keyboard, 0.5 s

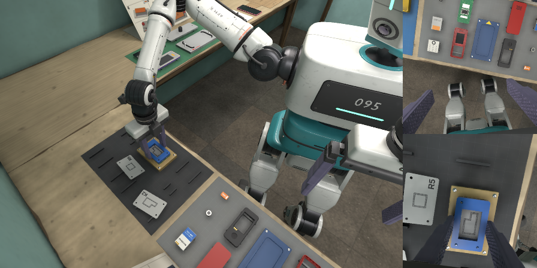R -161 647 444, 0 100 0, 68 0 73, 55. L 263 395 157, 0 100 0, -92 0 38, 128. Base. Camera 681, 0 78 62, 100 0 0

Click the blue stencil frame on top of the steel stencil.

R> f10 x13
